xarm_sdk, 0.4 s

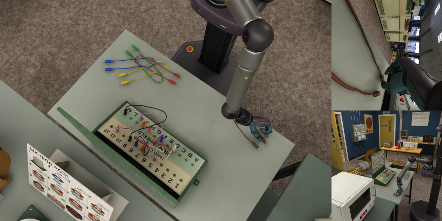R 389 500 841, 33 69 -65, -90 43 0, 10, tips 15 29 124, 15 64 125, 6 44 74, -10 40 66, -21 39 59. Base. Camera 912 356 2192, -25 -20 -95, -60 80 -1
arm.set_servo_cartesian([388.7, 500.0, 840.9, 179.8, 49.4, -115.6])
arm.set_gripper_position(88)
arm.move_thumb(14.8, 29.0, 124.1)
arm.move_index(15.2, 64.3, 125.2)
arm.move_middle(6.5, 43.7, 73.9)
arm.move_ring(-9.6, 39.9, 65.8)
arm.move_little(-21.2, 39.3, 59.5)
base.move(0.0, 0.0, 0.0)

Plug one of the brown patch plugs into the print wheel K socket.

arm.set_servo_cartesian([389.0, 500.4, 831.9, 179.8, 49.5, -115.6])
arm.set_gripper_position(90)
arm.move_thumb(14.8, 29.3, 124.8)
arm.move_index(14.5, 64.3, 125.2)
arm.move_middle(6.4, 43.6, 73.9)
arm.move_ring(-9.6, 39.9, 65.9)
arm.move_little(-21.0, 39.3, 59.6)
base.move(0.1, 0.1, 0.0)
